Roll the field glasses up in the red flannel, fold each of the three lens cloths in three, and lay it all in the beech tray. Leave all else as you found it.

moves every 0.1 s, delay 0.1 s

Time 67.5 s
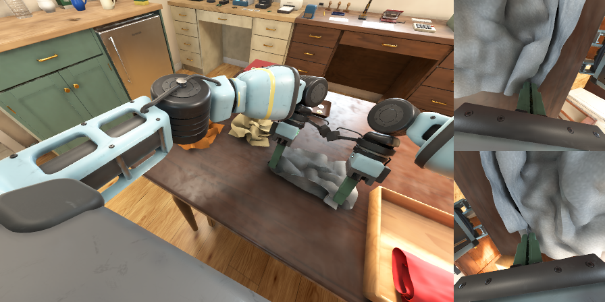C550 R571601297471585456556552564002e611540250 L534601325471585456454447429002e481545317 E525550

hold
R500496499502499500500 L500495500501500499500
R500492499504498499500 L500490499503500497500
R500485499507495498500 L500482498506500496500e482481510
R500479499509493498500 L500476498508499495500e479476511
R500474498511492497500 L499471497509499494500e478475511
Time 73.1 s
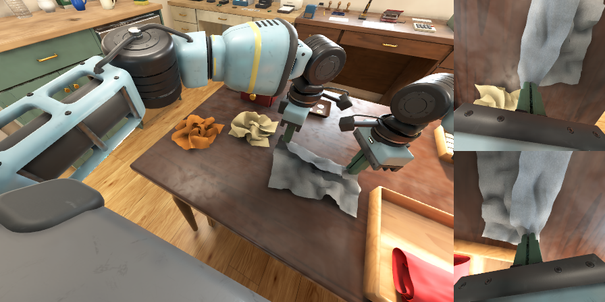C550 R584595315500600500509500600002e615533245 L544588338500600500448500414002e468531323 E525550

R497508494 L497512494
R497507494 L496512492
R497507494 L494513491
R496507493 L492514488e492500503
R495507492 L491513485e491499503
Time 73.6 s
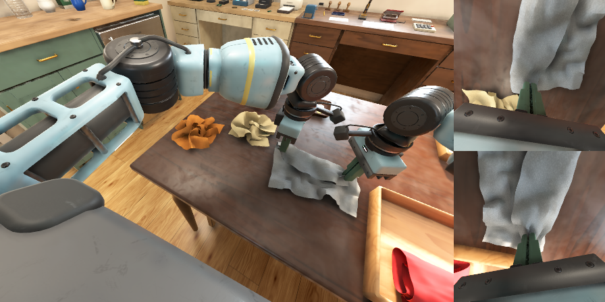C550 R582599312500600500509500600002e616535244 L542596334500600500448500414002e465533324 E525550

R495507493 L492511485e491504504
R496507493e502502498 L491512486e492506504
R497504495e502498498 L493508490e493503502
R498500497 L496503493e496500501
R499502498 L498503495
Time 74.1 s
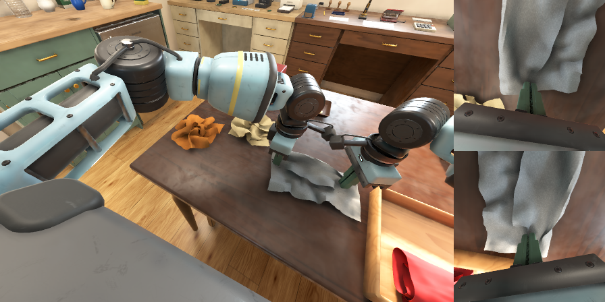C550 R580602309500600500509500600002e617535243 L538601328501600500448500414002e461534326 E525550

hold
hold
R500500500
L500500500
R501501502 L500501501
R502503504 L501503502
